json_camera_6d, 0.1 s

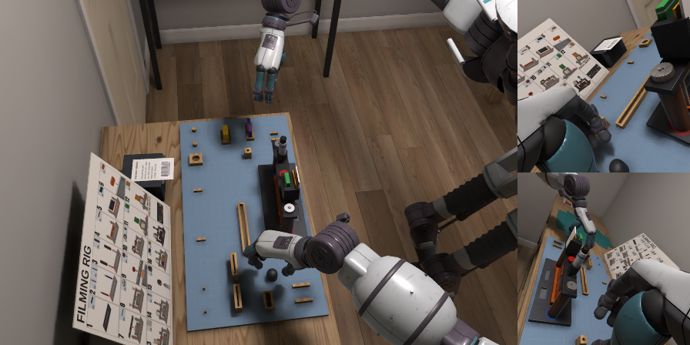R 24 -223 1381, -8 73 68, -32 63 -71, 28, tips 21 33 153, 34 82 154, 9 83 154. L 36 223 1202, -6 59 81, 92 35 -19, 45, tips 21 -25 153, 33 -91 155, 9 -91 154. Base. Camera 1167, 1 -61 -79
{"right": {"position": [0.024, -0.223, 1.381], "rotation": [0.944, 0.276, -0.180, -0.319, 0.629, -0.709], "gripper": 0.028, "thumb": [0.021, 0.033, 0.153], "index": [0.034, 0.082, 0.154], "middle": [0.009, 0.083, 0.154]}, "left": {"position": [0.036, 0.223, 1.202], "rotation": [0.395, -0.727, 0.562, 0.917, 0.354, -0.186], "gripper": 0.045, "thumb": [0.021, -0.025, 0.153], "index": [0.033, -0.091, 0.155], "middle": [0.009, -0.091, 0.154]}, "base": [0.000, 0.000, 0.000]}

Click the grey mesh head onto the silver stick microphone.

{"right": {"position": [0.014, -0.245, 1.418], "rotation": [0.978, 0.178, -0.108, -0.198, 0.640, -0.742], "gripper": 0.029, "thumb": [0.021, 0.033, 0.153], "index": [0.034, 0.082, 0.154], "middle": [0.009, 0.083, 0.154]}, "left": {"position": [0.035, 0.223, 1.202], "rotation": [0.395, -0.727, 0.562, 0.917, 0.354, -0.186], "gripper": 0.046, "thumb": [0.021, -0.025, 0.153], "index": [0.033, -0.091, 0.155], "middle": [0.009, -0.091, 0.154]}, "base": [0.000, 0.000, 0.000]}
